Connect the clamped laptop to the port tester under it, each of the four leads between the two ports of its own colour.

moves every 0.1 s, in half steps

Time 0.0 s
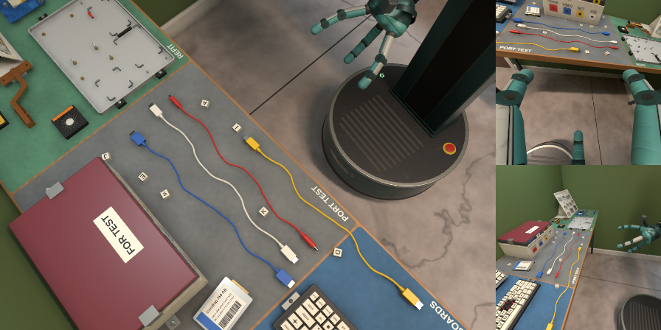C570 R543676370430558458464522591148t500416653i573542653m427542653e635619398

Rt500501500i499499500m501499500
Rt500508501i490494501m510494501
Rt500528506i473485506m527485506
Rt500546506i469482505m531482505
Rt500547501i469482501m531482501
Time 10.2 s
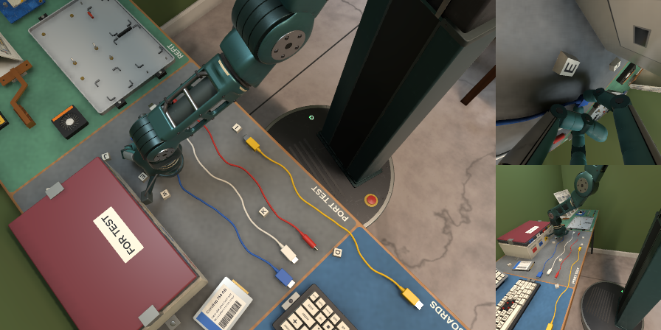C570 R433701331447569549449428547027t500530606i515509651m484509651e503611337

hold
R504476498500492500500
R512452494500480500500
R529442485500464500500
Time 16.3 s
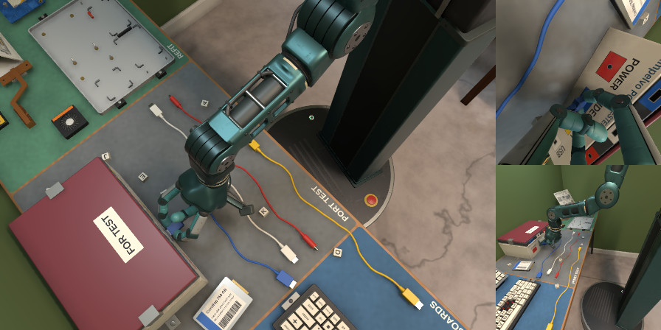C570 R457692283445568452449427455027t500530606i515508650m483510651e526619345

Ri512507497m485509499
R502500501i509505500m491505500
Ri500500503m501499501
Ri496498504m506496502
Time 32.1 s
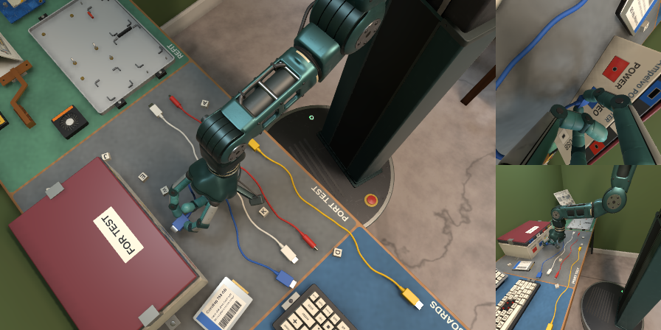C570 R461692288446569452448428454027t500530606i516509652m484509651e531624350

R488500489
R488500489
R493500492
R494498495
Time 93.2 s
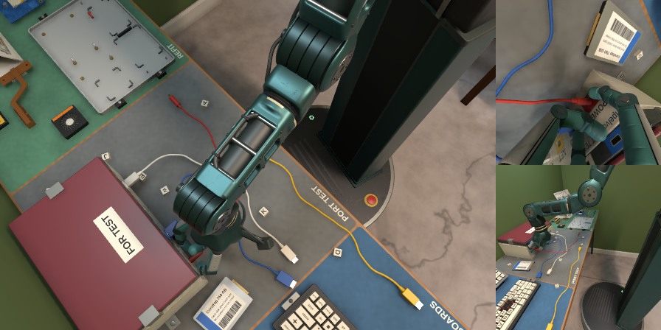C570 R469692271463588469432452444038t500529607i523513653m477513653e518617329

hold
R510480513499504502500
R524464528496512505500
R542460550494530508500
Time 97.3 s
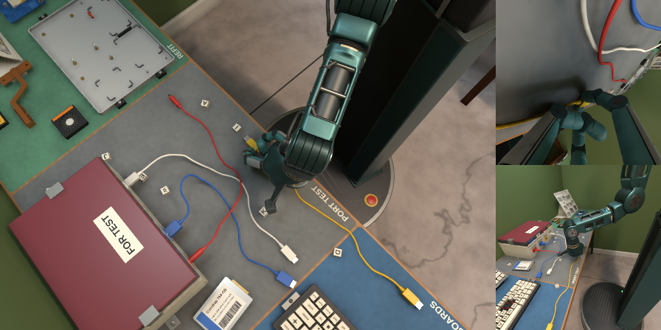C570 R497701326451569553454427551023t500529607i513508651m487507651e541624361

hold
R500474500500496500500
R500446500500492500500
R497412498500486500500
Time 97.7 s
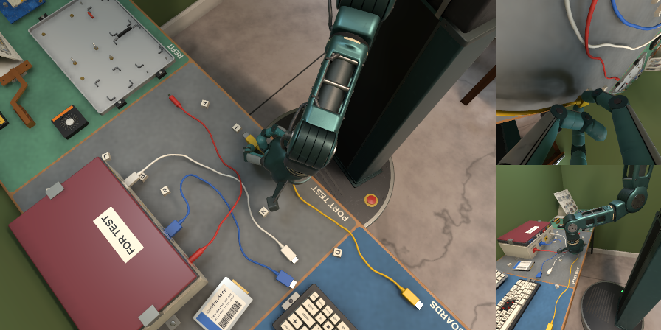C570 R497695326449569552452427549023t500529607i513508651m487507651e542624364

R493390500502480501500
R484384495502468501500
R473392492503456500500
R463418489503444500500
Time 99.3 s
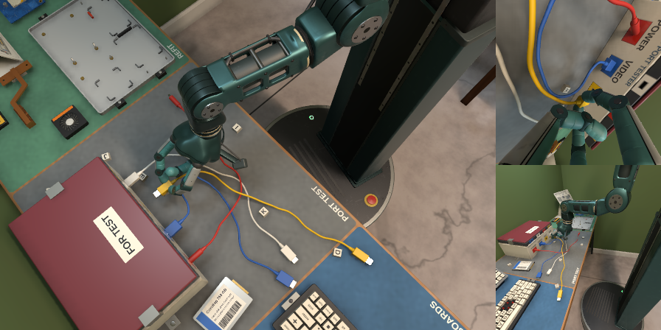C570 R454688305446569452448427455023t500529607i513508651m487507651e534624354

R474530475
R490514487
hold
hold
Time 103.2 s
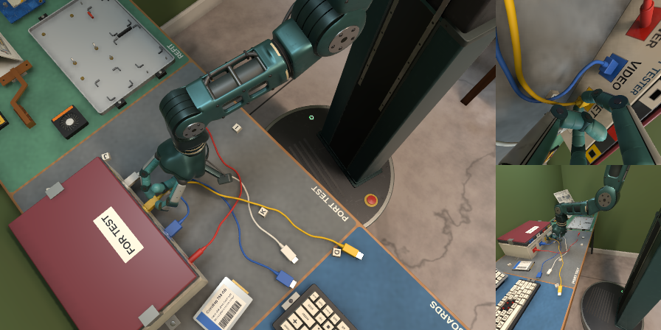C570 R446692298447569451449427454023t500529607i513507650m487508651e524623348

Ri512507497m488507497
Ri512507497m488507497
Ri511507500m488507500
Ri503502503m497501503
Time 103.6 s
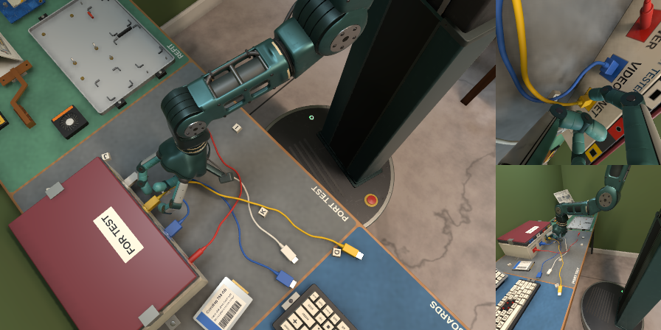C570 R447692298447569451449428453039t500529607i523513647m476514648e525623349

Ri498499504m502499504
Rm505497503
Ri496498502
hold
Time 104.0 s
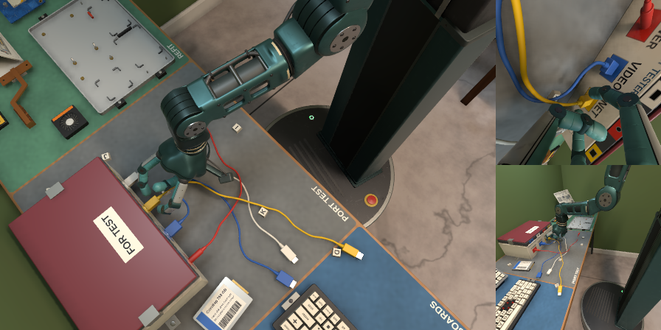C570 R447693298447569451449428453039t500529607i523513652m477514652e525623349

hold
hold
hold
R507480513499506502500
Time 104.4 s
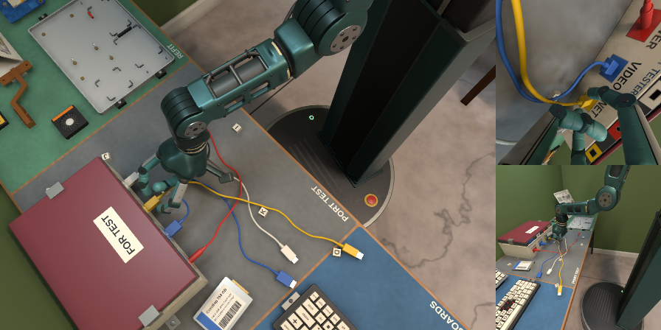C570 R447692298447569451449427454037t500529607i522513652m477513652e525623349

R517462531498514503500
R523456553498532503500
R523460568499550502500
R519472577500562500500
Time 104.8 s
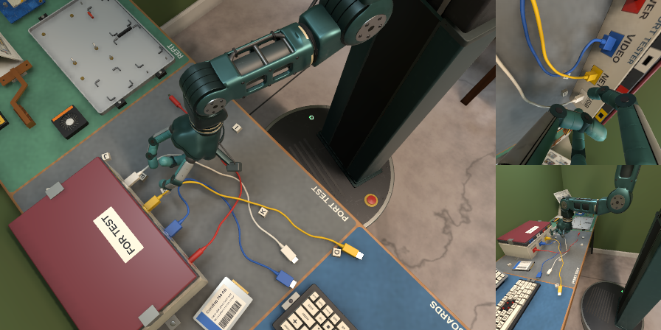C570 R451683311434567467440426470037t500529607i522513652m477513652e535624354

R512486577501568498500
R506498575501570496500
R501504574501570496500
R500506576500570497500
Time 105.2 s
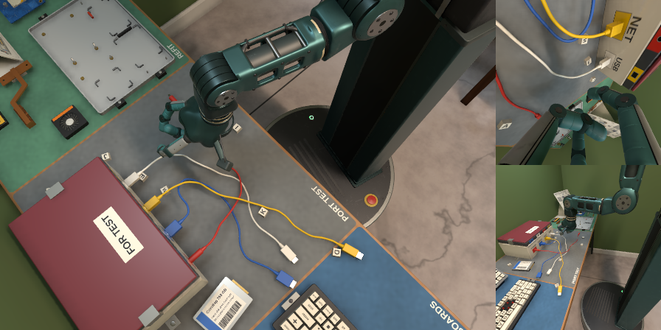C570 R452683328428569503431428504037t500529607i522513652m477513652e540624357

R500508576500570497500
R500512576500572497500
R499516574500570497500
R497524570498566496500
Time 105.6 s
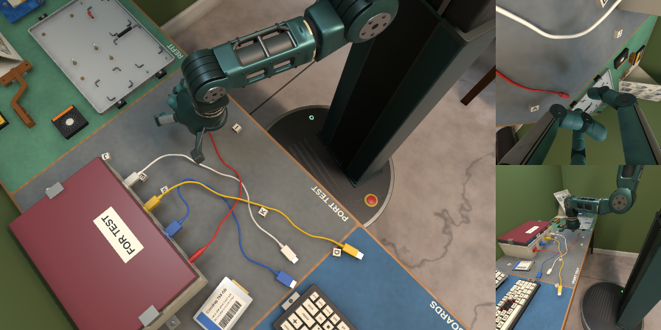C570 R453686345440571537440430538037t500529607i522513652m477513652e538624356

R497528563498558496500
R497530543500542497500
R498528526500524500500
R502518511500510500500
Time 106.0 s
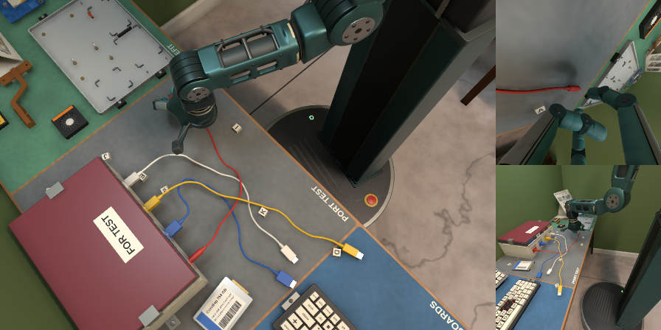C570 R452692354453572551452431553037t500529607i522513652m477513652e532624354

hold
R500500500
R498500499500500500500
hold
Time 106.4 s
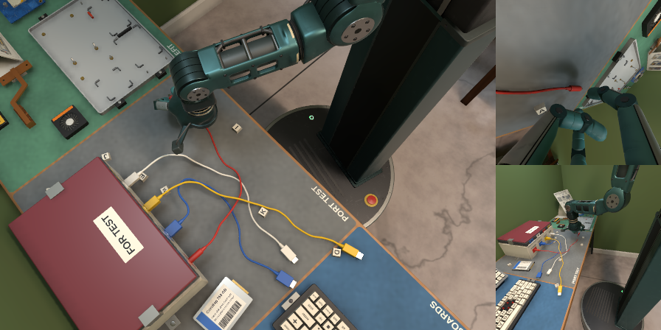C570 R452692354454572551452431554037t500529607i522513652m477513652e532624354

hold
Rt500497511i502501500m499501501
Rt500481532
Rt500477534
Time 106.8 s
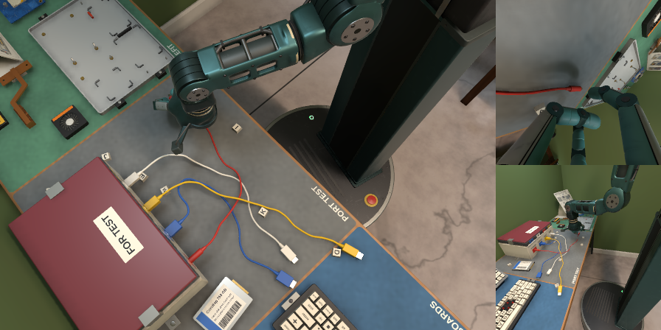C570 R452692354454572551452431554036t500525621i523513652m477514653e532624354

hold
hold
hold
hold
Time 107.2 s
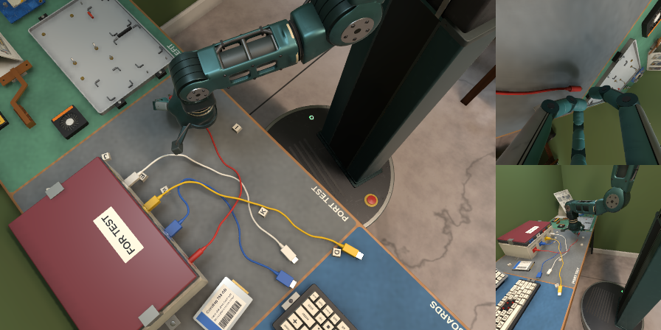C570 R452692354454572551452431554024t500506643i524514652m476514653e532624354

Rt500502497
Rt500503495
hold
Rt500502497
hold
R499502502
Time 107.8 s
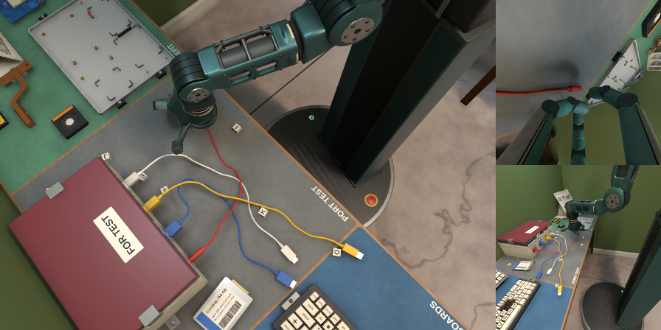C570 R452692354454572551452431554026t500509638i524514652m476514653e532624354

R494512508
R487524513
R489532512
R494534508
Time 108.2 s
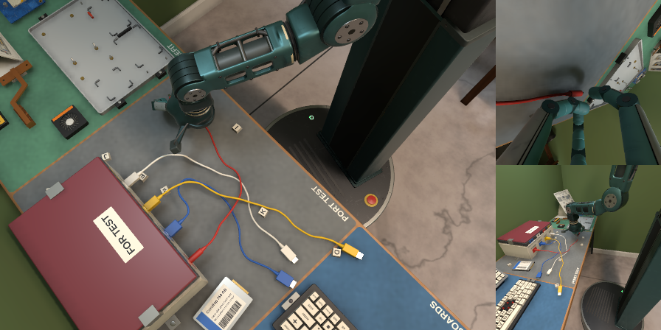C570 R451696356454572551452431554027t500510638i524514652m476514653e529624354

R498528503t500499501
R500518500
R501510498t500500497
Rt500497496
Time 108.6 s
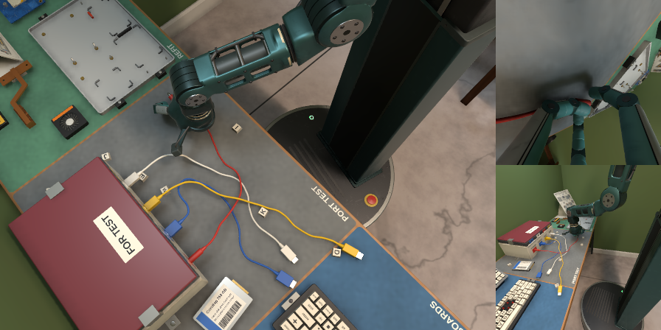C570 R450701356453572551452431554028t500512635i524514652m476514653e528623353

Rt500494498
Rt500493499
Rt500494499
Rt500491504i489494500m511494500
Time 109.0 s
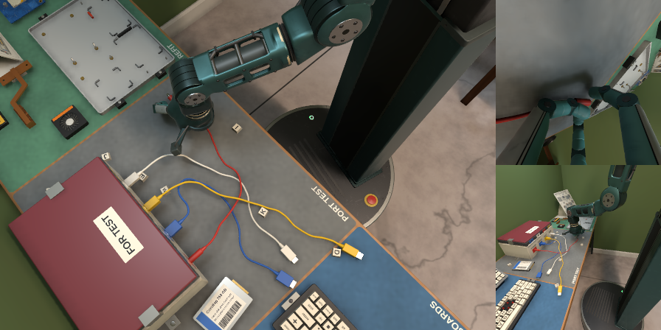C570 R450701357453572551452431554026t500510628i524514652m476514653e528623353

Rt500491504i481489496m520489495
Rt500493504i480489495m520488494
Rt500494503i484491493m516491493
Rt500497503i478488488m522487487
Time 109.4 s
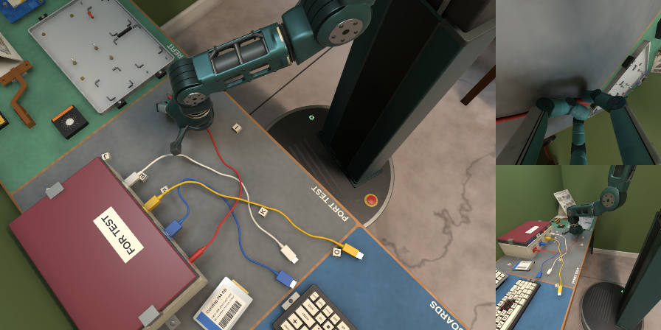C570 R450700357453572551452431554006t500507627i512507652m488507652e528623353

Rt500498504i478487487m522487486
Rt500500504
Rt500501504
Rt500502504
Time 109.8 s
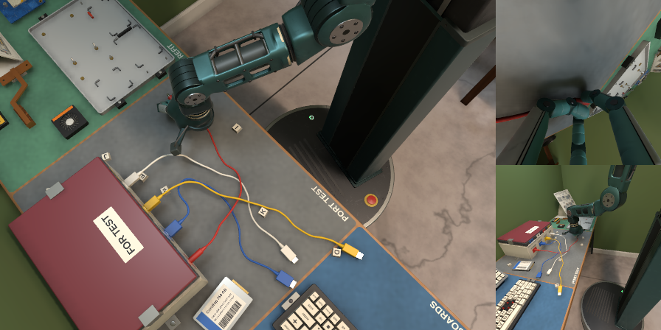C570 R450700357453572551452431554006t500509630i511506653m489506652e528623353

Rt500502503
hold
hold
hold
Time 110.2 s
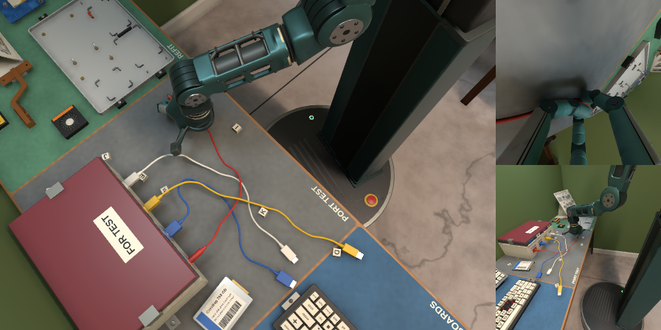C570 R450700357453572551452430554008t500511632i511506652m489507652e528623353

Rt500507496
Rt500518478
Rt500519472
Rt500511480
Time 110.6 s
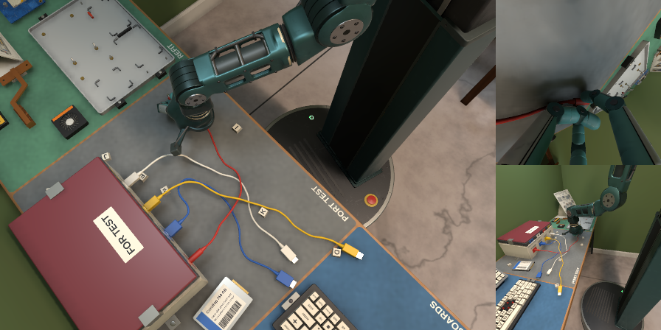C570 R450700357453572551453430554018t500527614i511506652m489507652e528623353

hold
hold
Rt500499499
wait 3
R506484499500496497500
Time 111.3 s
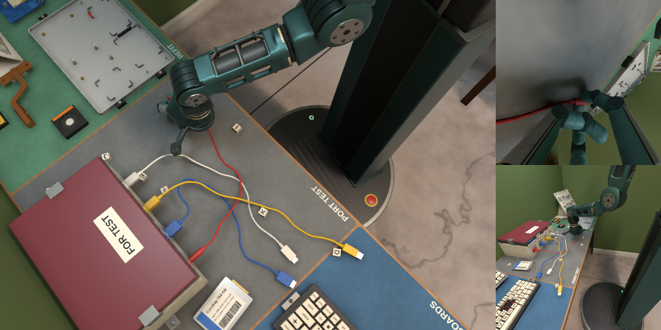C570 R450700357453572551453430554020t500529605i511506652m489507652e528623353

R505456496500488497500
R504424485498474499500
R509410474498462496500
R513418457496450495500
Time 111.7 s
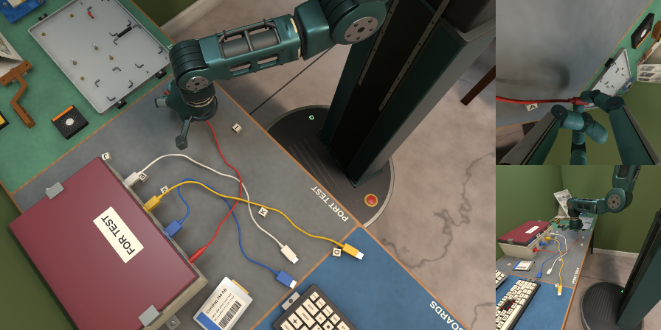C570 R451687353446573542442432545020t500529605i511506653m489506652e535624355

R514436443496440492500
R513458434497436490500
R511474430497436490500
R510484427498436489500
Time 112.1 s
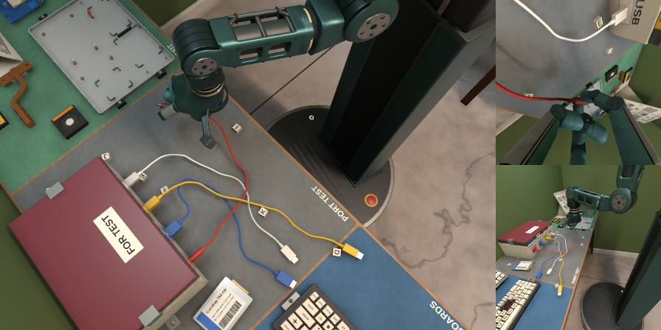C570 R454677339439578513424437516020t500529605i511506653m489506652e538624356

R510488427498436489500
R507488428500436490500
R504490425501436488500
R498494420504436488500
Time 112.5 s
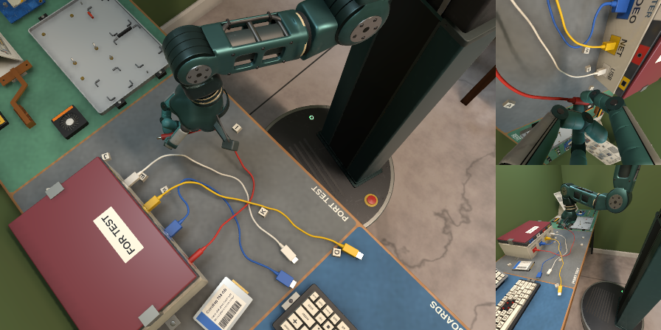C570 R456674323446583485420444478020t500529605i511506653m489506652e533624354

R490496414504440488500
R478500413504448491500
R468504420503460492500
R468506443504476495500
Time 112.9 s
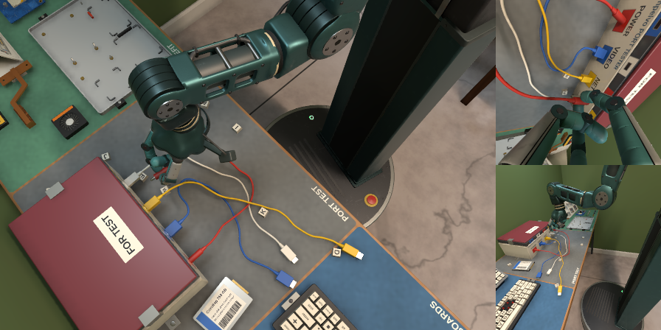C570 R452674304460587470431450448020t500529605i511506653m489506652e520621345

R474506465502490497500
R487504485
hold
hold
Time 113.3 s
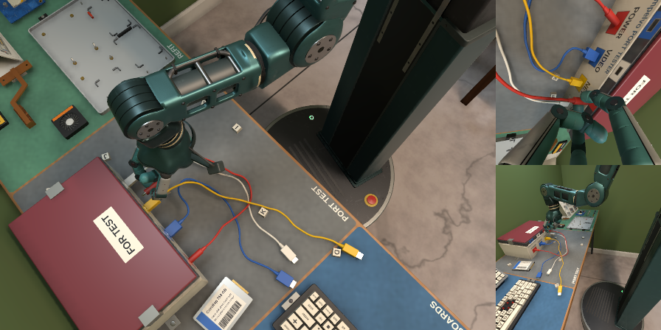C570 R448675300463588469433452444020t500529605i511506653m489506652e514619342

hold
R492502494
R485502486
R485500486
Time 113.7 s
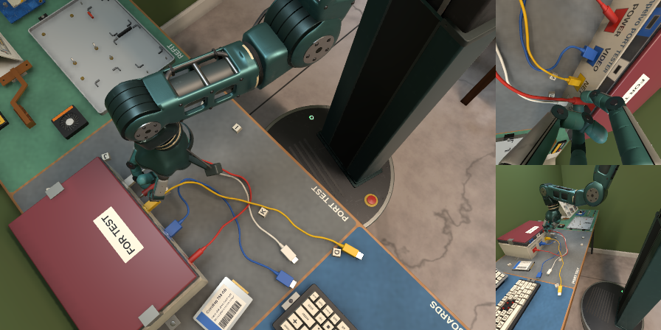C570 R447676298463587469433452444020t500529605i511506653m489506652e513619341

R490500490
R494500495
R494498498
R493498500
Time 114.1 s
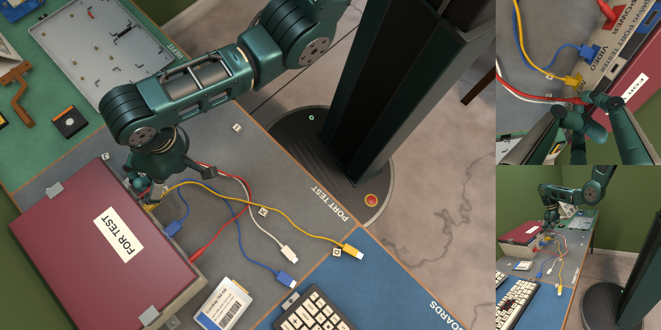C570 R446675297463588469433452444020t500529605i511506653m489506652e511618339

R491500498
R491500496
R490500493
R488500489
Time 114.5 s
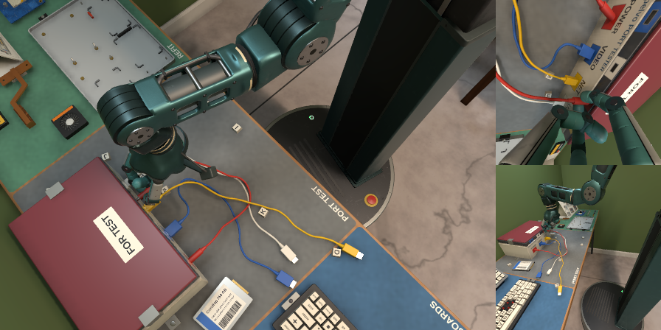C570 R445675297463588469433452444020t500529605i511506653m489506652e511618339

R487500490
R487498490
R489498492
hold
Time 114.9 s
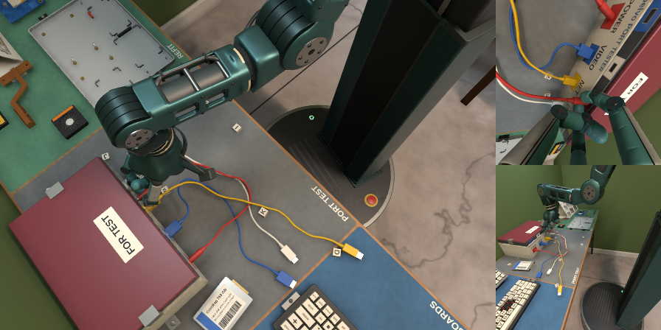C570 R445676296463588469432452444019t500529605i511506653m489506652e510617339

hold
R487498490
R484498488
R483498487
R486500489
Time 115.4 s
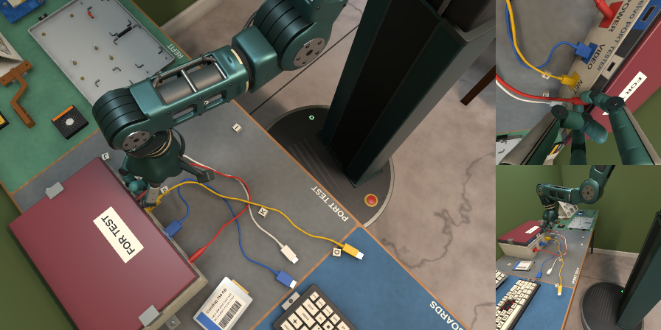C570 R444675296463588469432452444019t500529605i511506653m489506652e509617338

R486498489
hold
hold
R491500496
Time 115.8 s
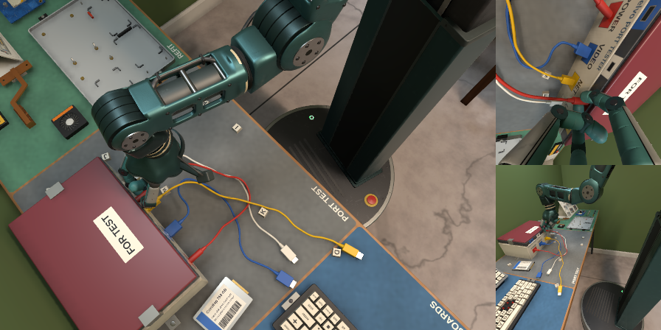C570 R444675296464588470432453444019t500529605i511506653m489506652e509617338

R497500500
R500502503
R504502505
hold
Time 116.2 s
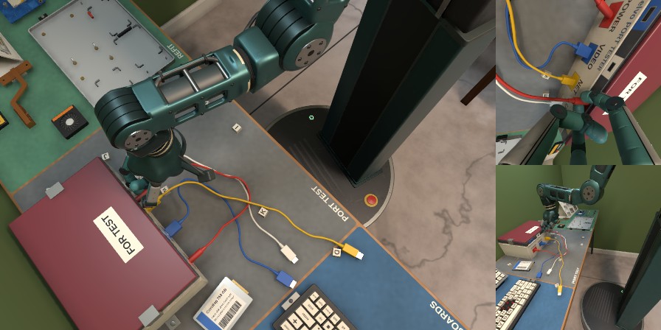C570 R445675296463587469433451444020t500529605i511506653m489506652e510618339

hold
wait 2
Rt500500502i513507500m488507500
Ri513507498m487507498
Ri513507498m487507498
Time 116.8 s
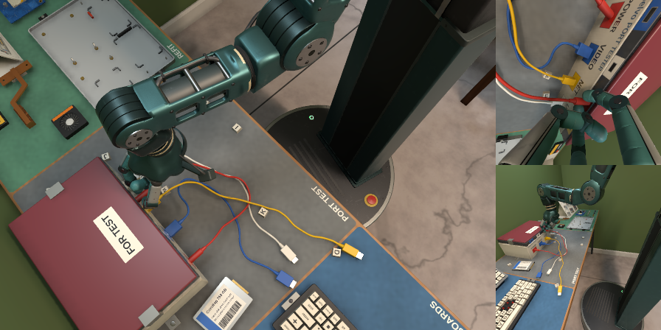C570 R445676296463588469433452444029t500529606i517510652m483510651e511618339

Ri510506500m490506500
Ri502501501m497502502
Ri499499502m501499502
Ri497498501
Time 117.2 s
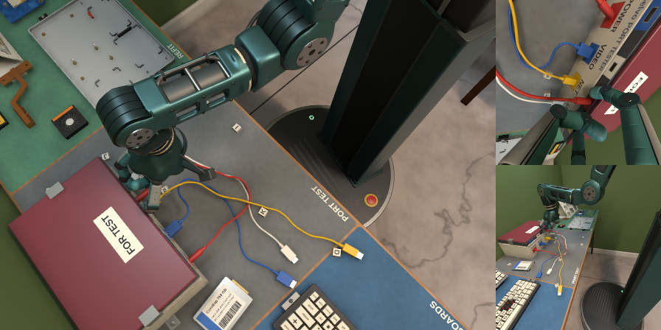C570 R445676297463587469433452444041t500529607i525514652m475514652e511618339

hold
hold
R518482506498494503500
R541468509494484505500
